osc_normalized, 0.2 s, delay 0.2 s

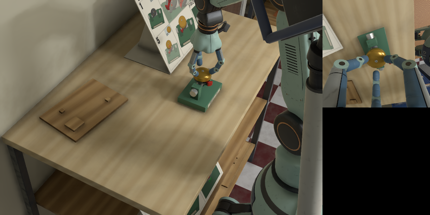R 306 -207 120, 0 -1 -100, -61 79 -1, 42, tips 0 -29 146, 25 15 146, -25 14 147. Base. Camera 2 884 1031, 27 -67 -70, -92 -40 3

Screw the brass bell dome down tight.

[0.005, -0.005, -0.008, -0.001, 0.002, -0.425, 0.41, 0.000, 0.000, 0.000, 0.000, 0.000, 0.000, 0.000, 0.000, 0.000, 0.000, 0.000, 0.000]
